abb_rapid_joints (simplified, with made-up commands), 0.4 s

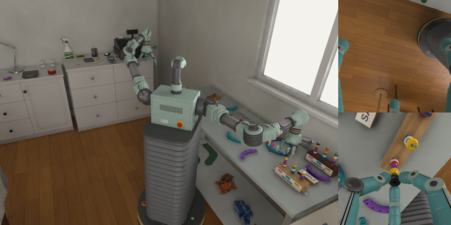R joints 87 137 -77 93 -132 126 -43, -31 -700 159, -1 0 -100, -70 71 0, 15, tips 0 -15 147, 14 8 146, -14 8 146. L joints 141 42 -128 61 -111 138 -131, 498 414 398, 0 0 -100, 0 -100 0, 142, tips 0 82 147, 71 -41 147, -71 -41 147. Torso joints 319. Base. Camera -1323 -427 1044, 82 29 -49, 34 -94 2
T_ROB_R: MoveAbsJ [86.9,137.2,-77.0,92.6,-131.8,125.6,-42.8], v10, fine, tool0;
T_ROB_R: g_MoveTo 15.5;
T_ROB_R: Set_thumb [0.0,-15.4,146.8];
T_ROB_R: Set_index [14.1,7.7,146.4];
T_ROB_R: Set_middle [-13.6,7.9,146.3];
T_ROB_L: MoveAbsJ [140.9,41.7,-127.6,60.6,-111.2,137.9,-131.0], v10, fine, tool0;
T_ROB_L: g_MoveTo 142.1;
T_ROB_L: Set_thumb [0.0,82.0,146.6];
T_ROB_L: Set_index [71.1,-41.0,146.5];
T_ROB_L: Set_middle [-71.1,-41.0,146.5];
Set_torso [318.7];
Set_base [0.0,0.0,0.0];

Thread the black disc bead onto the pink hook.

T_ROB_R: MoveAbsJ [87.8,137.3,-78.0,93.0,-132.0,125.0,-42.3], v10, fine, tool0;
T_ROB_R: g_MoveTo 0.5;
T_ROB_R: Set_thumb [0.0,-12.4,145.4];
T_ROB_R: Set_index [10.6,5.2,144.5];
T_ROB_R: Set_middle [-10.4,5.3,145.1];
Set_base [-0.1,0.0,0.0];
